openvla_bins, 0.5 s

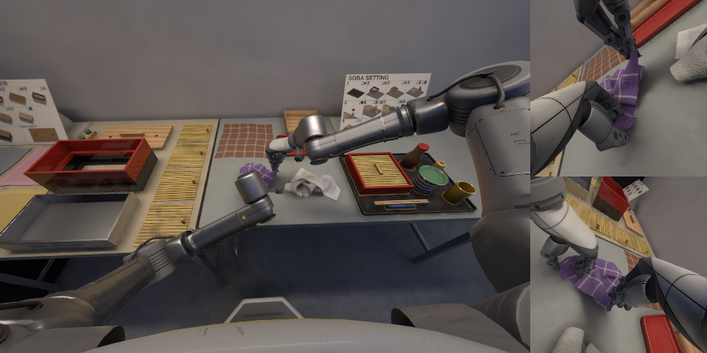R 45 -43 743, 2 60 80, -89 -35 29, 0, tips 19 51 134, 28 57 136, 6 49 132, -11 51 131. L -47 75 737, -4 65 76, 15 76 -63, 33, tips 15 -26 134, 25 -75 136, 7 -75 135, -11 -76 131. Base. Head -3 50. Camera 1452, 0 -64 -77

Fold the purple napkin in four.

128 128 128 128 128 128 0 128 128 128 128 128 128 128 128 128 128 128 128 128 128 128 128 128 128 48 129 123 128 128 135 128 128 134 128 128 134 128 128 128 128 128 128
